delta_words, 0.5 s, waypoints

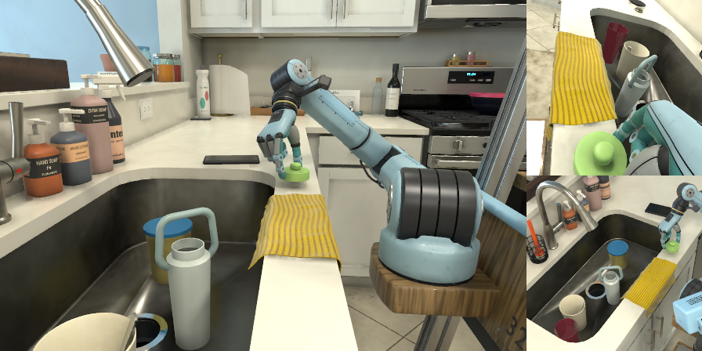R 61 201 795, 24 96 -17, -57 0 -82, 34, tips 14 13 124, 14 80 125, 6 45 63, -10 43 56, -22 42 51. Camera 452, 0 26 97, 100 0 0

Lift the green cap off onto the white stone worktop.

R right 5 down 20 away 3 ccw 1 close 15t502521497i503479496m500500500r500499500l500500500
